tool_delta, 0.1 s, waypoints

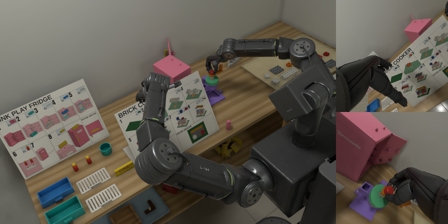R 109 1005 1264, -4 100 -1, -55 -1 84, 13, tips 12 25 104, 20 52 105, 5 51 104, -8 36 47, -18 35 43. L -145 839 882, 0 100 0, 54 0 -84, 81, tips 13 10 103, 18 -89 104, 3 -90 105, -11 -90 102, -24 -88 86. Base. Camera 1178, -7 70 71, 99 10 0

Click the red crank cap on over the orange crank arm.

R500500492502499500487t502516495i498491497m501495498r500500500l501499501 L501499500500500500500 B499501500
